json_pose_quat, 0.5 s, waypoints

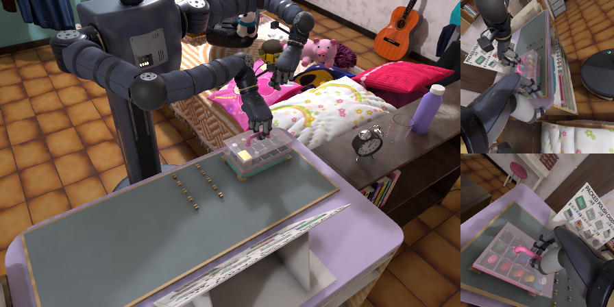R 521 126 126, 2 -4 -100, 98 -18 2, 11, tips 14 32 124, 23 58 125, 6 58 126, -10 43 56, -22 42 51. L 401 350 161, 0 1 -100, -26 97 0, 24, tips 15 -27 124, 24 -66 125, 6 -66 125, -10 -40 66, -21 -39 60. Base. Camera 1075 -532 831, -53 51 -68, 67 74 3
{"right": {"position": [0.521, 0.126, 0.126], "rotation": [0.021, 0.769, 0.639, -0.007], "gripper": 0.011, "thumb": [0.014, 0.032, 0.124], "index": [0.023, 0.058, 0.125], "middle": [0.006, 0.058, 0.126], "ring": [-0.010, 0.043, 0.056], "little": [-0.022, 0.042, 0.051]}, "left": {"position": [0.401, 0.350, 0.161], "rotation": [0.001, -0.130, 0.992, 0.003], "gripper": 0.024, "thumb": [0.015, -0.027, 0.124], "index": [0.024, -0.066, 0.125], "middle": [0.006, -0.066, 0.125], "ring": [-0.010, -0.040, 0.066], "little": [-0.021, -0.039, 0.060]}, "base": [0.000, 0.000, 0.000]}

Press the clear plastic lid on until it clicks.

{"right": {"position": [0.520, 0.126, 0.108], "rotation": [0.002, 0.764, 0.645, -0.001], "gripper": 0.025, "thumb": [0.015, 0.027, 0.124], "index": [0.023, 0.067, 0.125], "middle": [0.006, 0.067, 0.126], "ring": [-0.010, 0.040, 0.063], "little": [-0.021, 0.039, 0.057]}, "left": {"little": [-0.021, -0.039, 0.059]}}
